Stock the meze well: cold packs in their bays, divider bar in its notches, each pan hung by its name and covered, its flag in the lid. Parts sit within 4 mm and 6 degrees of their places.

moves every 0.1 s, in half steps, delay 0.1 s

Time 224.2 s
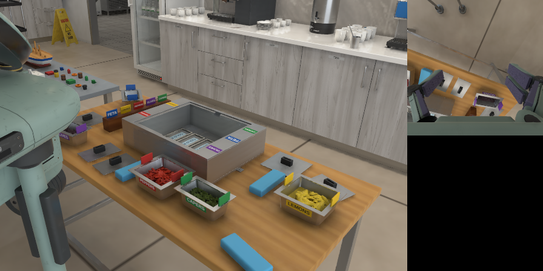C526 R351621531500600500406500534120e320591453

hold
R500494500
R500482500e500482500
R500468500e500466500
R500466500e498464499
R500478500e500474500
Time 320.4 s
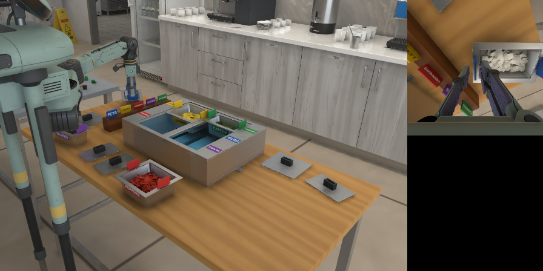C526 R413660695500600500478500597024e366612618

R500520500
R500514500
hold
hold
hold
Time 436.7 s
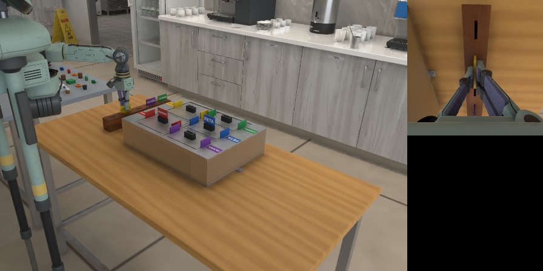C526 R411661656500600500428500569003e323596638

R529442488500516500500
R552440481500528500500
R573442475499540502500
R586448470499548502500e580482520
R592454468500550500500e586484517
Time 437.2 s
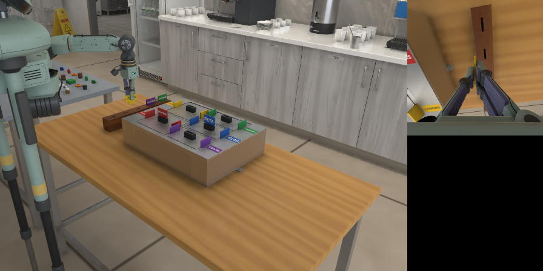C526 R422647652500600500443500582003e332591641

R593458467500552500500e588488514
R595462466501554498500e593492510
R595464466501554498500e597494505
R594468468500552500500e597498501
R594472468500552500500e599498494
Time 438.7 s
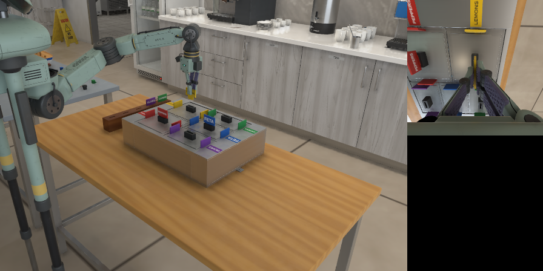C526 R491633627499600500568501573003e403592632

hold
hold
R500500500
hold
hold
R496508500498500499500
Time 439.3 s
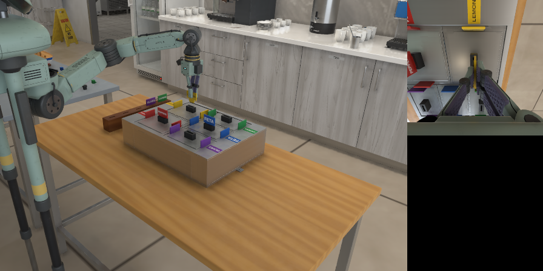C526 R491635627499600500568500573003e403593633

R493516500
R493522500
R498522499
R500522500
R500520500
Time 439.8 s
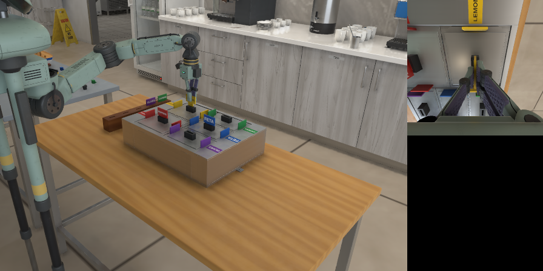C526 R490640627500600499568500573003e401596635

R499518502
R499514502
hold
hold
hold
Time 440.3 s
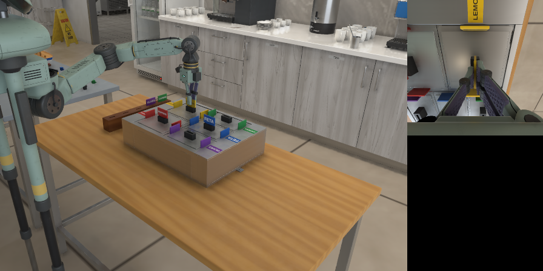C526 R489643627500600499568500573003e401598636

R501500498501500498510
R501500498501500498508
hold
hold
hold
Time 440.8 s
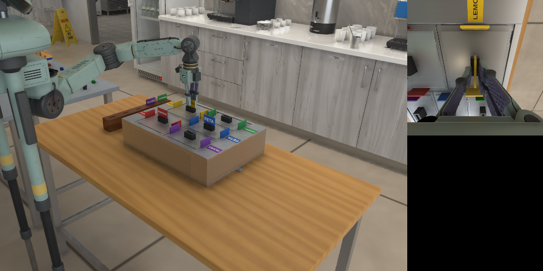C526 R490643627501600500568500573014e400598636

hold
R500490500e498486496
R500478500
R500462500
R499454502500498500504
R492458512500492500500
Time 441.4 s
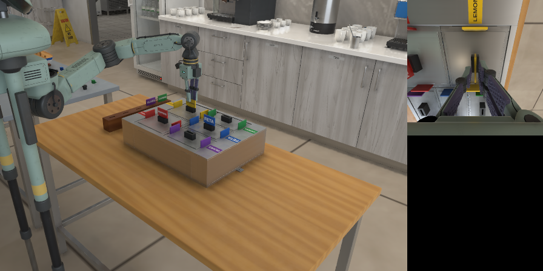C526 R490636627501600500568500573014e401593634

R483470527499482502500
R472482551500468500500
R463492569500458500500e460490515
R455502581500450500500e456492517
R449508586500444500500e457498520
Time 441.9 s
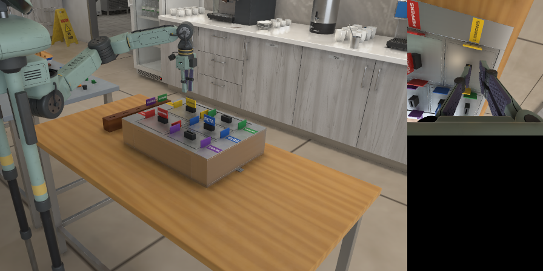C526 R481631642501600500541500591018e393591637

R451514587500444500500e459504519
R449518591500442500500e460506517
R450520589500444500500e464508515
R448522588500444500500e467508514
R448524588501442503500e472510510
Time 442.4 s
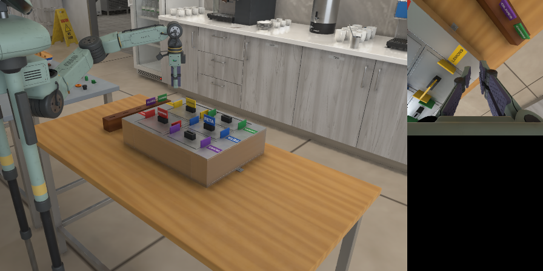C526 R468636666501600500489500599018e383593642

R450526589502444501500e477512509
R451530587500446500500e482514510
R452532586500446500500e486516507
R453534581502448501500
R461536568502456501500
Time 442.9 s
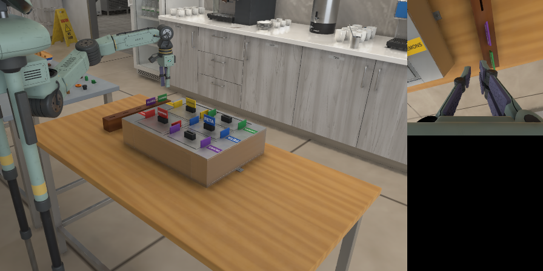C526 R456644687500600499445501584018e379596644

R471538553502468501500
R483538534502480501500
R493528515501490498500
R498518503
R498510499
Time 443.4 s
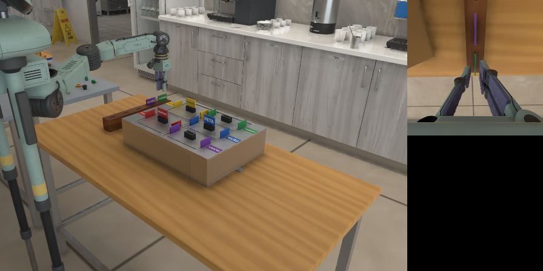C526 R451653697500600500428500570018e378602645

hold
hold
hold
R502506501
R503516499
R501528498
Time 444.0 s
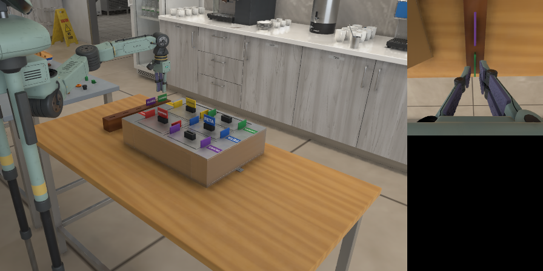C526 R451655697500600500428500570018e377603646

R501536498e498508503
R500538500e498508503
R500532500e493512503
R498524499e495512504
R500512500502500501500
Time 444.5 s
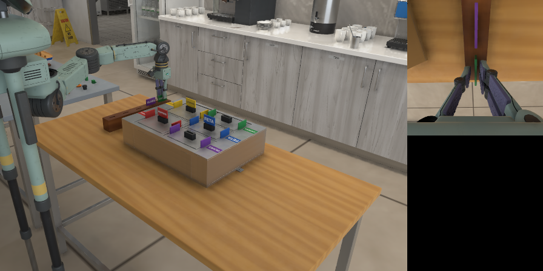C526 R451663697500600500428500570018e376605646

R500504500
hold
hold
R500500500500500500482
hold
hold
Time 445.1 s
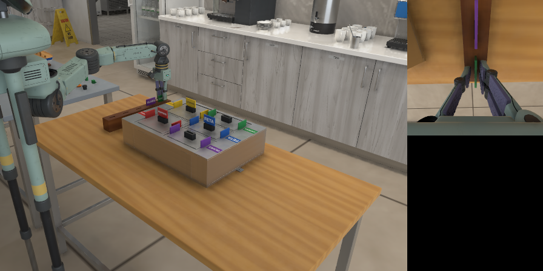C526 R451664697500600501428499570015e376606646

hold
hold
hold
hold
hold
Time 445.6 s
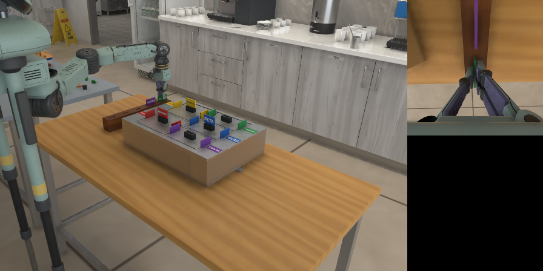C526 R451664697499600501428499570003e376606646

hold
hold
R500492500
R500482500
R500468500
R500454500
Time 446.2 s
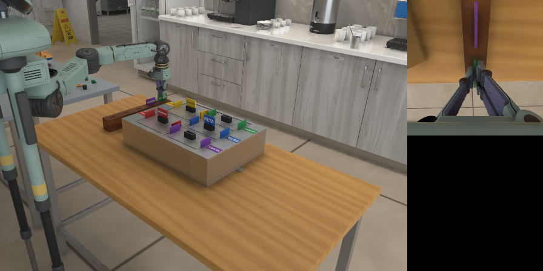C526 R451662697500600501428499570003e376605646

R500438500
R500432500
R500434500
R500444500e516468489
R500456500
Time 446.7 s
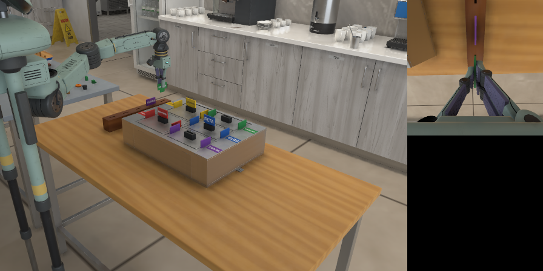C526 R451645697500600500428500570003e379597644

R501466498
R500476500
R500484500
hold
hold
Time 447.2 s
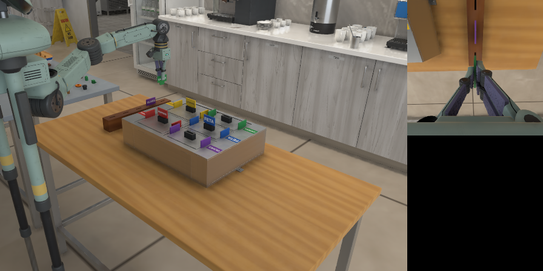C526 R451638697500600501428499570003e381594643

hold
B500498500
B499492500
B499485500
B498477500
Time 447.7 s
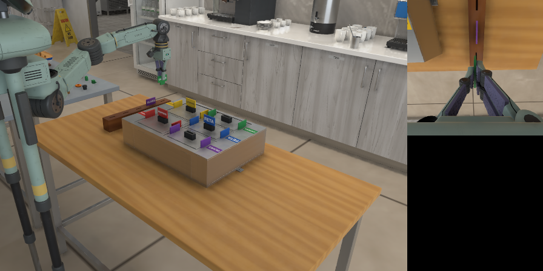C526 R453638695500600500428500570003e383594640

B498470500
B497465500
B497463500
B497462500
B497463500
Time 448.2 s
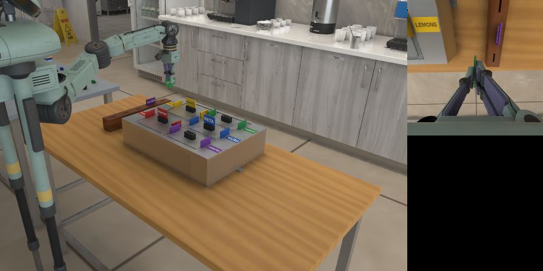C526 R466638681500600501428499570003e396594626

B497466500
B498470500
B498475500
B499482500
R499500502498500499500 B499490500
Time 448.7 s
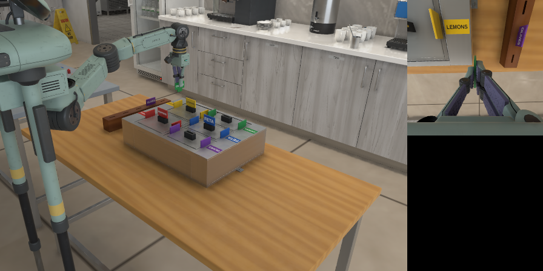C526 R476638669499600501428499570003e406594615

hold
hold
hold
hold
hold
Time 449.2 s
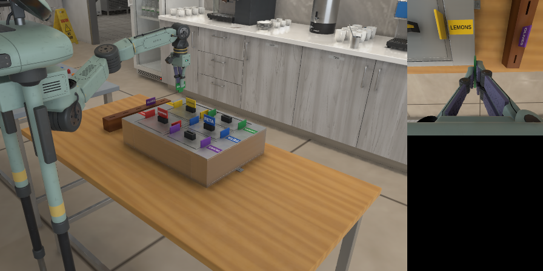C526 R476638669500600500428500570003e407594615

R504500493500504500500
R512500484500510500500
R524498470500520500500
R534496458500528500500
R544494443500538500500
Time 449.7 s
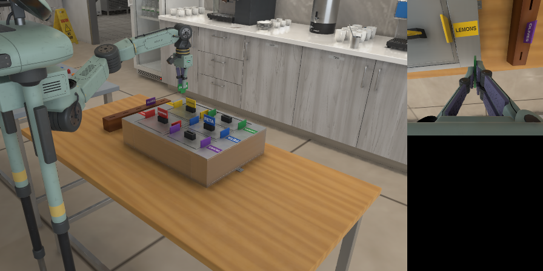C526 R481637663500600500439500579003e407594614

R555492429500546500500e517490492
R561488423500552500500e526488488
R564486420497554501500e533492486
R561486420497552501500e537494486
R562486421500552500500e540494483
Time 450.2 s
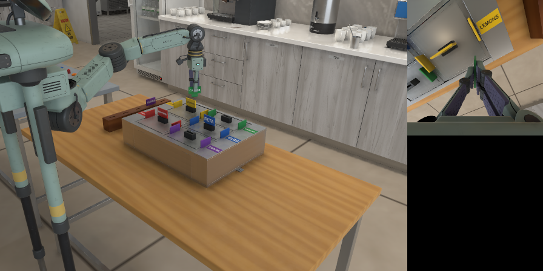C526 R497634642500600500482500598003e414592611

R562484421500552500500e542496479
R564482420498554499500e546498477
R561484423498552499500e548496474
R561486423500552500500e553496470
R561488423501550498500e556496469
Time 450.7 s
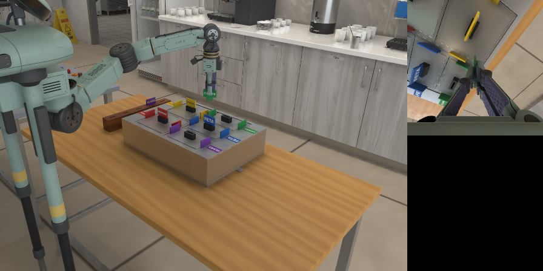C526 R513630620500600499531501595003e428591604

R559492424501550498500e551498469
R553498432500544500500e548502466
R545504441500538500500e540504471
R533516457500528500500
R521524475498518499500
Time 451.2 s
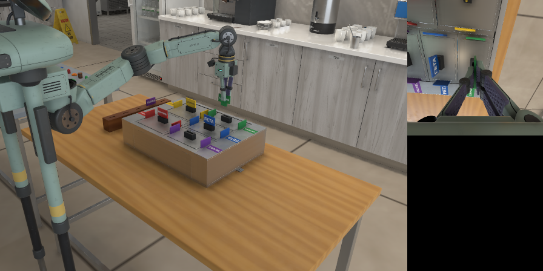C526 R526630604500600500563500578003e438591597

R509524489498508499500
R502516497
R500506500
hold
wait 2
R500500500
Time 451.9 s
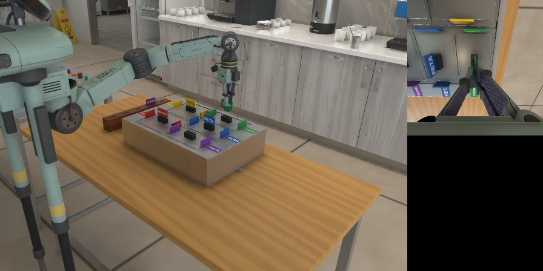C526 R527634602500600499567501574003e440594597

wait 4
R499500502
hold
hold
hold
R499510497501502498500
R502520494499502497500
R500524496497502498500
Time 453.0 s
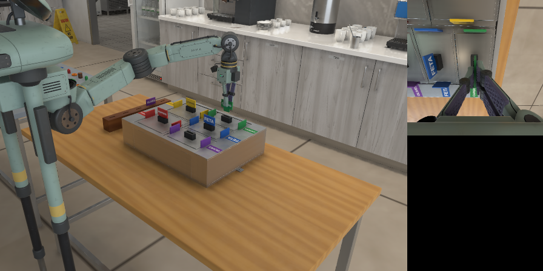C526 R527636602501600500568500574003e439595598

R500526496
R501524498
R500520500
R499518502
R499514502
